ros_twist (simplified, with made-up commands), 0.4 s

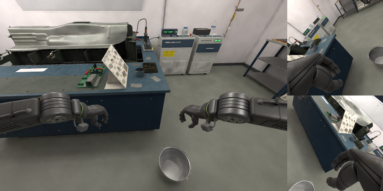R 422 -186 937, -1 0 -100, 87 50 -1, 24, tips 13 21 104, 20 58 105, 5 58 105, -8 34 55, -18 33 50. L 422 184 936, 0 0 -100, -87 50 0, 13, tips 13 -26 104, 20 -52 105, 5 -52 105, -8 -34 55, -18 -33 50. Base. Head 0 40. Camera 139 3 1333, 76 0 -65, 0 -100 0

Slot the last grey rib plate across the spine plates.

right_twist: {linear: {x: -0.002, y: -0.004, z: 0.000}, angular: {x: 0.00, y: 0.00, z: 0.00}}
right_gripper: {position: 0.024}
right_thumb: {thumb_x: 0.000, thumb_y: 0.000, thumb_z: 0.000}
right_index: {index_x: 0.000, index_y: 0.000, index_z: 0.000}
right_middle: {middle_x: 0.000, middle_y: 0.000, middle_z: 0.000}
right_ring: {ring_x: 0.000, ring_y: 0.000, ring_z: 0.000}
right_little: {little_x: 0.000, little_y: 0.000, little_z: 0.000}
left_twist: {linear: {x: -0.002, y: -0.004, z: 0.002}, angular: {x: 0.00, y: 0.00, z: 0.00}}
left_gripper: {position: 0.013}
left_thumb: {thumb_x: 0.000, thumb_y: 0.000, thumb_z: 0.000}
left_index: {index_x: 0.000, index_y: 0.000, index_z: 0.000}
left_middle: {middle_x: 0.000, middle_y: 0.000, middle_z: 0.000}
left_ring: {ring_x: 0.000, ring_y: 0.000, ring_z: 0.000}
left_little: {little_x: 0.000, little_y: 0.000, little_z: 0.000}
cmd_vel: {linear: {x: 0.013, y: 0.032}, angular: {z: -0.025}}
head: {pan: 0.00, tilt: 0.00}
